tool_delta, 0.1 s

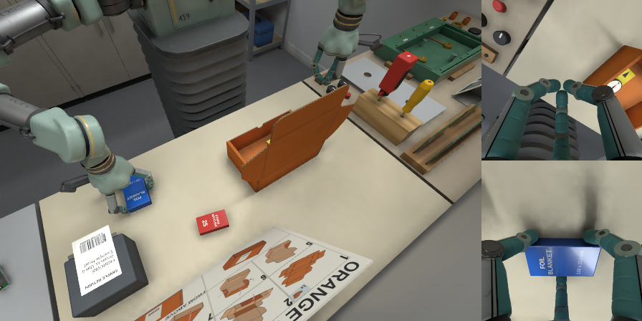R -294 563 261, 0 100 0, 4 0 100, 75, tips 0 -45 146, 37 21 147, -43 24 147. L 251 423 567, 0 100 0, 24 0 -97, 6, tips 0 11 147, 9 -5 147, -9 -5 147. Base. Camera 578, 1 84 55, 100 -1 0

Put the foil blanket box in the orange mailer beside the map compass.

R500500499500500500480t500508498i490494497m513493498 L500500500500500500501t500500500i499500500m501500500 B500500500
